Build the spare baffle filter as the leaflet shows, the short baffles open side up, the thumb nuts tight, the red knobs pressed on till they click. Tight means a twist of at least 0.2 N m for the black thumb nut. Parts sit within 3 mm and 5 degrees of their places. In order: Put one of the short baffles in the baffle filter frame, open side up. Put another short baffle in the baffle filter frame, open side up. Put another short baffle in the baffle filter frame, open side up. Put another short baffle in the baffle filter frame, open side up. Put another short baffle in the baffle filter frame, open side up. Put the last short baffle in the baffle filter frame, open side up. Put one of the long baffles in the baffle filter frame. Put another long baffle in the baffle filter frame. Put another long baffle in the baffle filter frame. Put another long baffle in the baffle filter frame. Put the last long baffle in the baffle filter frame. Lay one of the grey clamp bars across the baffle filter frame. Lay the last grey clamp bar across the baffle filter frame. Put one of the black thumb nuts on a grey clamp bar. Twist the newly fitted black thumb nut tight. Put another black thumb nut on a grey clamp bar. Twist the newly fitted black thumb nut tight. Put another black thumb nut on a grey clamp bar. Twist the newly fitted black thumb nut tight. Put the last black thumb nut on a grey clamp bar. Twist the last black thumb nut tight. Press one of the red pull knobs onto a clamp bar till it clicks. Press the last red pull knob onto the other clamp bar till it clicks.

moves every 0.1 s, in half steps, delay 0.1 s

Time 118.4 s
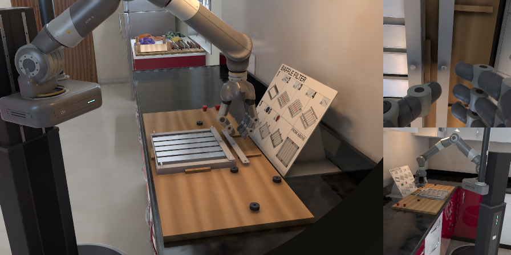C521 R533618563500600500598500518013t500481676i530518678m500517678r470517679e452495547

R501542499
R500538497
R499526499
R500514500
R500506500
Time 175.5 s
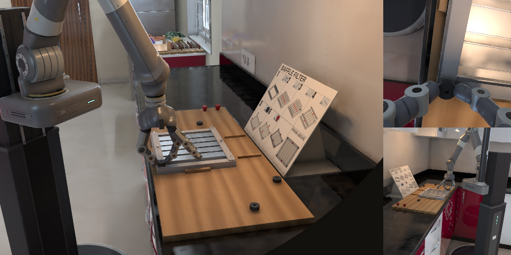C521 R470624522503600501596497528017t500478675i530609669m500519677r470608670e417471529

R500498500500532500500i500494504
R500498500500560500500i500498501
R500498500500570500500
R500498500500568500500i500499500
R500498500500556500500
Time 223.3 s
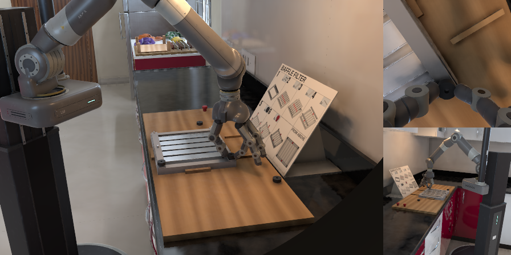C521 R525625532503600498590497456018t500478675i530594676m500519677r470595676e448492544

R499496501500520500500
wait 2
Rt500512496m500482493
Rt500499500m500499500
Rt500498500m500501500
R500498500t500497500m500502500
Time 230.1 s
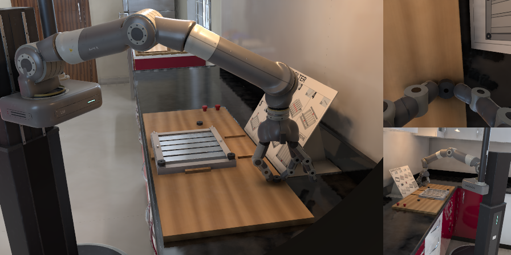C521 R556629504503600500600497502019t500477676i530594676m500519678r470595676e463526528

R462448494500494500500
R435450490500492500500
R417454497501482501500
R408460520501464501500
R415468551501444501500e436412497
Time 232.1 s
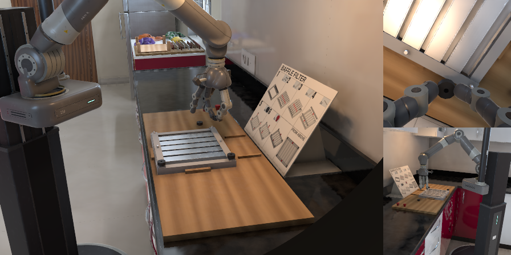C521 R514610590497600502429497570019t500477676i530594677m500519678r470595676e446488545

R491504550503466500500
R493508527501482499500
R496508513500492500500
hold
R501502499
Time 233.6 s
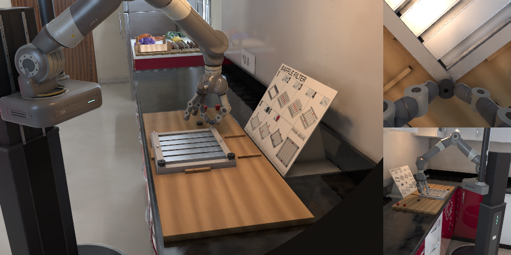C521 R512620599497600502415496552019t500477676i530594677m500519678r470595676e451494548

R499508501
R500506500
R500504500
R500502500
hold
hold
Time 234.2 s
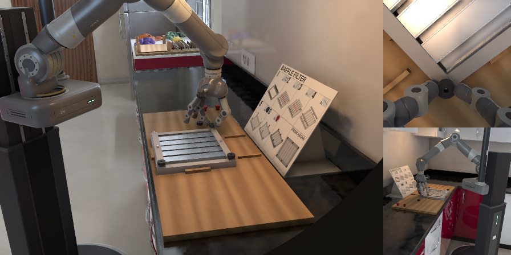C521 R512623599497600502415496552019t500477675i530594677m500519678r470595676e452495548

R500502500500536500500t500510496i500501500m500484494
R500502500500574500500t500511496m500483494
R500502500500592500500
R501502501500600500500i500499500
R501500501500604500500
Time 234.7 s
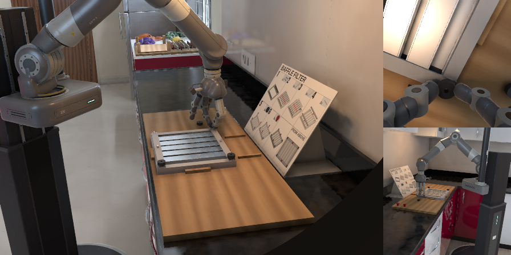C521 R512623599499600503464496593018t500477675i530595677m500519678r470595676e450492553

R501502501500604500500
R501502501500604500500
R501500501500602500500
R503500500500602500500
R503502500500604500500
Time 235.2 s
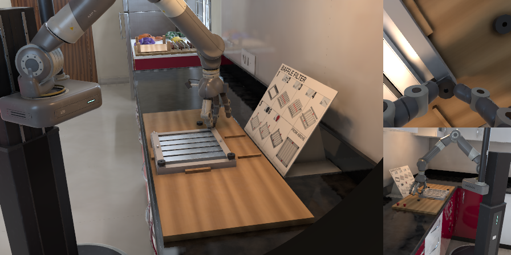C521 R513623600502600503559497581018t500477675i530594676m500518678r470595676e447488562

R501502499500606500500
R501500499499606499500
R501500499499606499500
R501502499500608500500
R501502499500610500500
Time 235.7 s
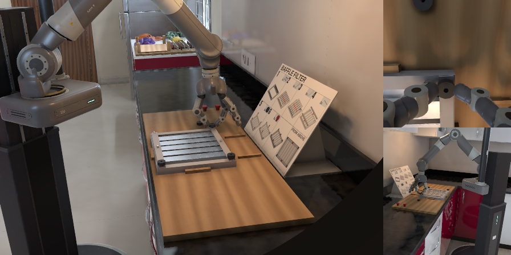C521 R513623599503600500600497501018t500477675i530594676m500518678r470595676e444486572

R501502499500608500500
R501500499499608499500
R501500499499608499500
R501502499500608500500
R500502497500608500500
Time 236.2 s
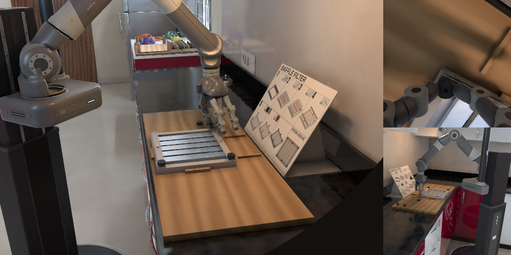C521 R513623599501600497542497409018t500477675i530594676m500518678r470595676e441487586

R500500497499608499500
R500500500499608499500
R500502500500608500500
R500502500500608500500
R500502500500600500500
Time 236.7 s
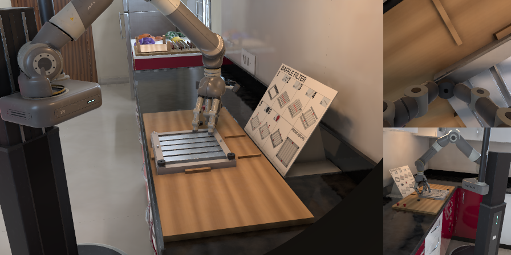C521 R513623599498600497442497419018t500477675i530594676m500518678r470595676e438491597

R500500500500584500500m500484494
R500500500500558500500t500505498m500492497
R500502500500528500500t500499500m500499500
R500502500500508500500t500498500m500501500
Rt500497500m500502500
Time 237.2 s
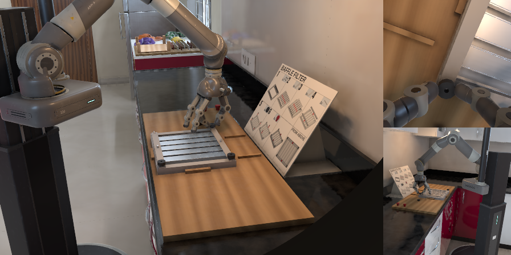C521 R513623599497600499412497453020t500476675i530594676m500520679r470595676e437493602

Rt500496500m500503500
Rt500495500i500510495m500506499r500510495
Rt500497500i500517491r500519489
Ri500517491r500520488
R500498500500476500500i500516489m500501500r500518488
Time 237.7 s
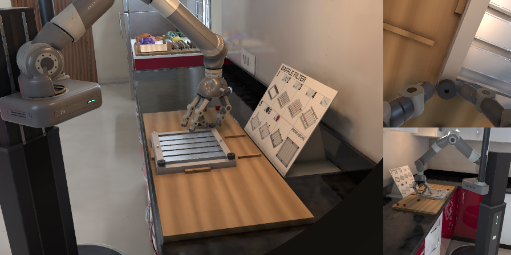C521 R513623599497600499412496453031t500471675i530606671m500526678r470607669e437493602

R500500503500440500500i500514489r500512491
R500500503500410500500i500511491r500508494
R500500500500394500500i500508494r500505496
R500498500500388500500
R499500499500388500500
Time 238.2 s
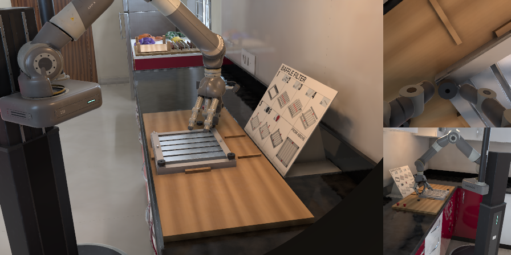C521 R513623599498600497466496406032t500471675i530624657m500526678r470624657e439490596

R499500499500388500500
R500500500500388500500
R500500500500388500500
R499500499501388501500
R499498499501386501500
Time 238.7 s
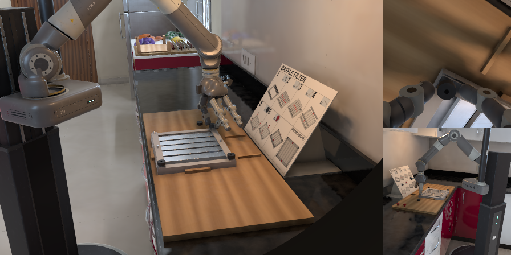C521 R513623599503600497575496434032t500471675i530625657m500526678r470625657e441487582

R500498500500388500500
R500500500500388500500
R500502500501392501500
R500502497501392501500
R500500497500392500500
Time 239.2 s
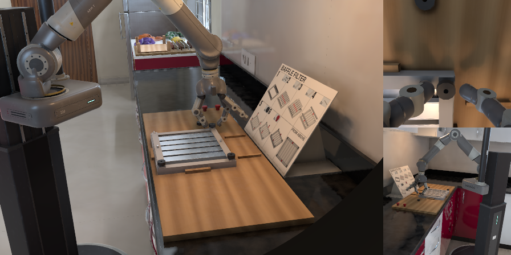C521 R513623599503600501594497535032t500471675i530625657m500526678r470625657e445487569

R500500500500394500500
R500500500500396500500
R500500500500398500500
R499500499500398500500
R499500499499398501500
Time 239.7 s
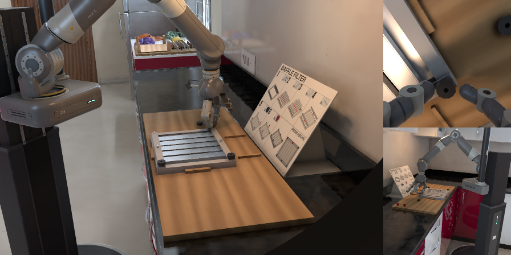C521 R513623599501600503520496598032t500471675i530625657m500526678r470625657e448489558

R501500499499398501500
R500500500501396501500
R500500500501398501500e516524460
R500502500500398500500
R500500500500404500500
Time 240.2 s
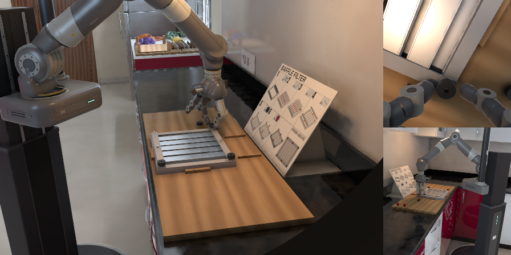C521 R513623599497600503429496570032t500471675i530625657m500526678r470625657e452495548

R500500500500414500500
R500500500500440500500t500504500m500496500
R500502500500472500500
R500500500500490500500m500496500
Rt500504500m500496500
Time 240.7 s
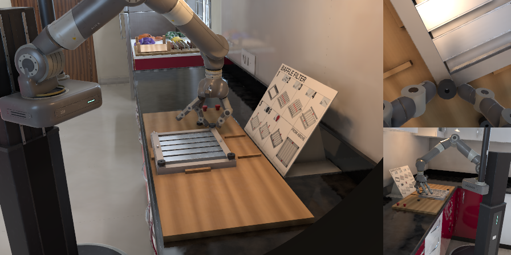C521 R513623599496600501404496529025t500475675i530625657m500523678r470625657e453498546

Rt500504500m500496500
Rm500496500
Rt500501500m500496499
R500500500500524500500t500505498i500497503m500490496r500497503
R500500500500562500500t500509496i500493506m500484493r500492506
R499500501500588500500t500510496i500491508m500483493r500491508e488480527
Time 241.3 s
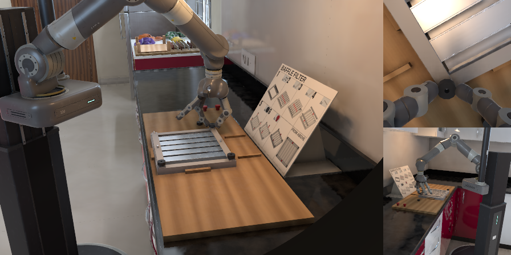C521 R513623599497600502413496550019t500477675i530622660m500520677r470621660e453496547

R500498500500598500500t500511497i500492506m500483494r500492506
R500498500500602500500i500492506r500492506
R500498500500602500500i500493505r500492506
R500498500500602500500r500492505
R500498500500602500500t500510496r500492505
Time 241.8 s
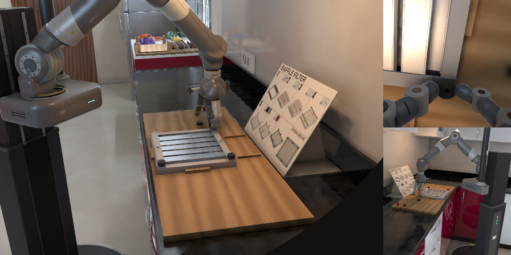C521 R513624599499600504492496600019t500477676i530607671m500519678r470609669e449491555

R500498500500604500500
R500500500500606500500i500502499r500494503
R500498500499606499500
R500498500500606500500
R500498500500608500500r500496502
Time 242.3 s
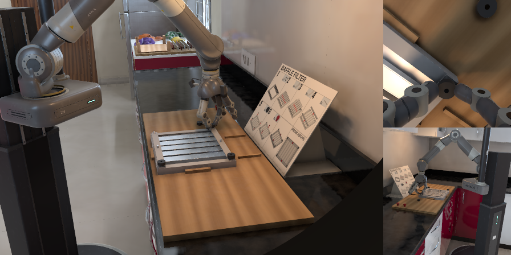C521 R513624599503600502574497567019t500477675i530607671m500519678r470601674e446488564

R500498500500608500500
R500498500499606499500t500511496r500496502
R500498500499608499500
R500498500500612500500
R501498501500612500500
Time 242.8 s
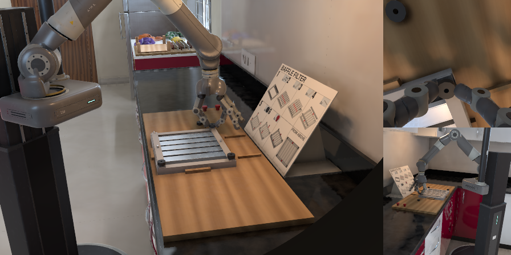C521 R513624599503600499595497469019t500477675i530608670m500519678r470596676e443486576

R501498501500612500500
R500498500499614499500
R500498500499612499500
R501498501499612499500
R501498501500612500500
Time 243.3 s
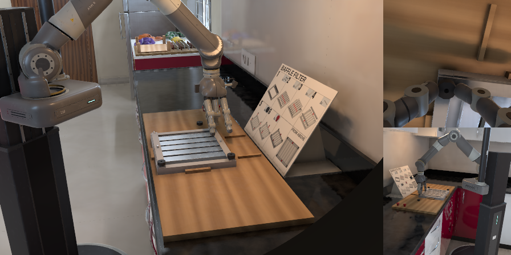C521 R513624599500600496506496400019t500477675i530608670m500519678r470596676e440489591

R500498500501612499500
R500498500499612499500
R500498500500604500500
R501498501500588500500t500509497m500485495r500499500
R500496500500558500500t500504499m500493498
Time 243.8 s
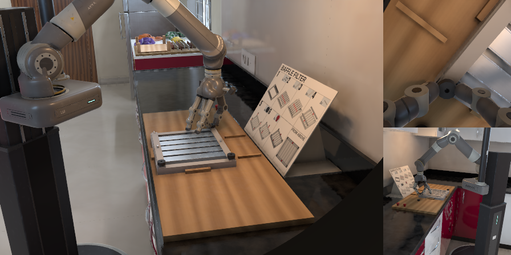C521 R513624599497600498419497442019t500478675i530608670m500520678r470596676e438493601

R500498500500526500500t500499500m500500499r500501500
Rt500498500m500501500r500501500
R500498500500500500500t500497500m500502499
Rt500496500m500503500
hold
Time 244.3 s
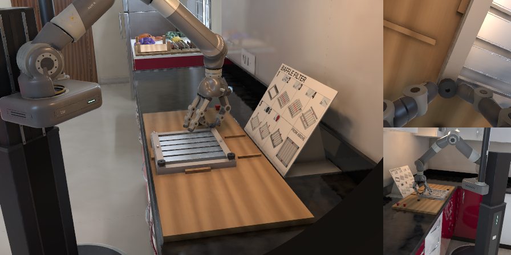C521 R513623599497600499413497452024t500475676i530608670m500523678r470596676e437493602

Rt500498500m500502500
R499500499500472500500t500499500i500507495m500502500r500513493
R499500499500436500500t500499500i500508494r500520488
R499500499500408500500i500508494r500520487
R499500499500394500500t500499500i500507494r500516488
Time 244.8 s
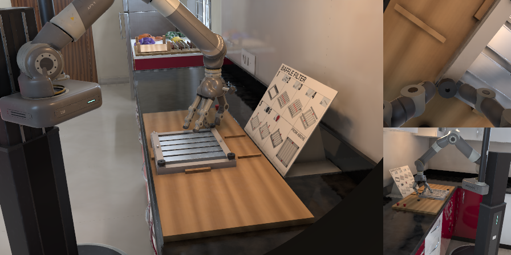C521 R513623599497600498433497426030t500473676i530614666m500526678r470611668e438492600

R500500500500390500500i500509493r500510492
R500500500500388500500i500508493r500507494
R500500500500386500500
R500498500500388500500
R499500499500388500500
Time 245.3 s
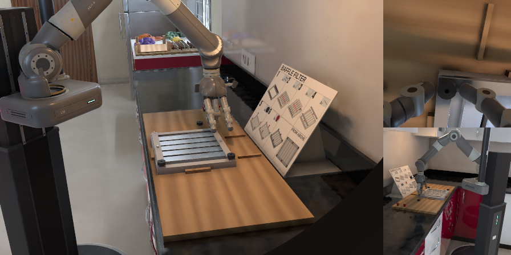C521 R513623599502600496544496410031t500472676i530624657m500526678r470624657e440488587

R499500499500388500500
R500500500500388500500
R500498500501388501500
R499500499501390501500
R500500497500392500500
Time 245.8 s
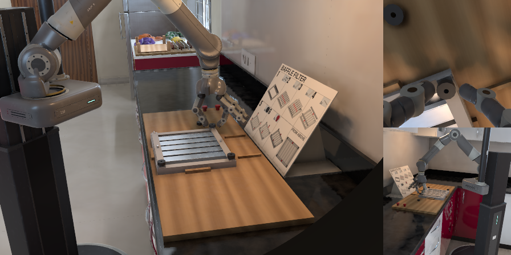C521 R513623599504600499599496486031t500472676i530625657m500526678r470624657e442486577

R500500500500392500500
R500500500499392501500
R499500499499394501500
R499500499501394501500
R500500500501394501500
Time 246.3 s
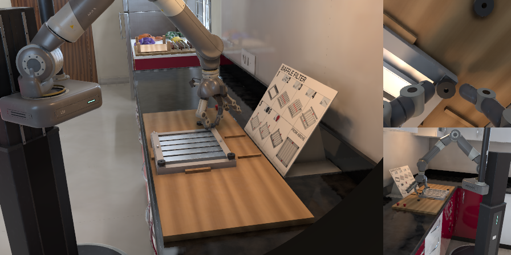C521 R513623600502600503553497585031t500472676i530625657m500526678r470624657e447488562

R501500499500396500500
R500500500500398500500
R500500500500398500500
R500502500500398500500
R500500500500398500500
